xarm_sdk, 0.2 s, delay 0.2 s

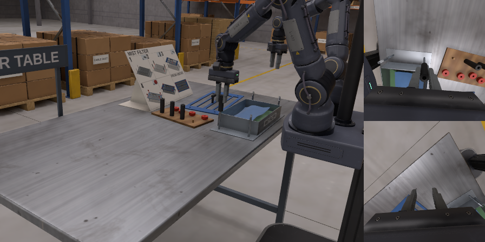R 389 -413 192, 0 0 -100, -82 57 0, 38. L 403 200 132, 0 0 -100, 100 0 0, 19. Base. Camera -144 1409 491, 49 -81 -33, -85 -53 5
right.set_servo_cartesian([388.8, -413.4, 191.9, -179.9, 0.2, -125.1])
right.set_gripper_position(293)
left.set_servo_cartesian([403.2, 199.7, 132.1, -179.9, 0.0, 90.1])
left.set_gripper_position(146)
base.move(0.0, 0.0, 0.0)

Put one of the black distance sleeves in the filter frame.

right.set_servo_cartesian([388.7, -413.4, 191.9, -179.9, 0.2, -125.1])
left.set_servo_cartesian([403.1, 200.2, 121.7, -179.9, 0.0, 90.1])
left.set_gripper_position(68)
base.move(-0.1, 0.0, 0.0)
